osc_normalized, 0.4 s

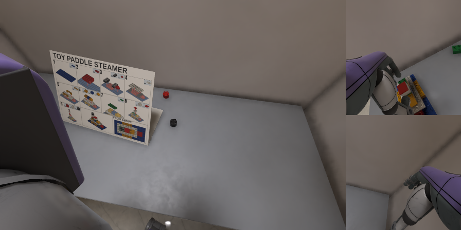R 494 -192 599, 0 0 -100, 100 0 0, 96, tips 15 -12 123, 21 106 124, 4 106 125, -13 107 122. L 133 786 152, 9 4 -100, 39 -92 0, 29, tips 16 -16 107, 16 -77 108, 7 -43 74, -10 -40 66. Base. Head 30 55. Camera 127 36 614, 50 29 -82, 50 -87 0

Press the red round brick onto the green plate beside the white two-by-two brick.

[0.000, 0.000, 0.000, 0.000, 0.000, 0.000, -1.00, 0.000, 0.000, 0.000, 0.000, 0.000, 0.000, 0.000, 0.000, 0.000, 0.000, 0.000, 0.000, 0.491, -0.373, 0.355, -0.007, -0.111, -0.220, 0.40, 0.000, 0.000, 0.000, 0.000, 0.000, 0.000, 0.000, 0.000, 0.000, 0.000, 0.000, 0.000, 0.000, 0.000, 0.000, 0.000, 0.000]
